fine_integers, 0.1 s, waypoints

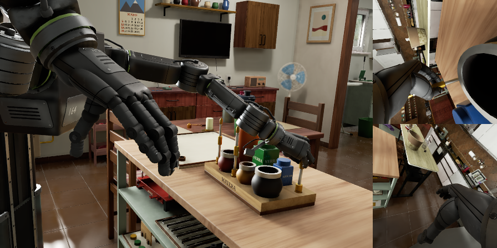R 354 -424 313, 2 1 -100, 98 -18 2, 81, tips 13 -17 100, 18 95 101, 3 95 102, -10 96 99, -24 93 82. L 693 175 131, 46 62 -63, -79 61 2, 8, tips 13 -28 104, 20 -48 106, 6 -48 105, -8 -36 48, -18 -35 43. Base. Camera 458 -749 426, -11 97 -21, 99 12 4
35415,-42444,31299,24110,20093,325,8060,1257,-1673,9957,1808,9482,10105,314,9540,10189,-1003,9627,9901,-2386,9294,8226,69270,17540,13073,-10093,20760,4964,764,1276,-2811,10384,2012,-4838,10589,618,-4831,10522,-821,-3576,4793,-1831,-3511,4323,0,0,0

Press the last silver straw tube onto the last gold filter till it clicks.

35475,-42364,31302,24101,20088,310,7986,1250,-1688,9949,1789,9524,10040,322,9625,10205,-993,9539,9894,-2386,9302,8244,69321,17613,12301,-10085,20639,4928,0,1769,-6365,8297,1569,-2793,9596,379,-3058,9452,-911,-3583,4734,-1808,-3512,4321,-3,49,3
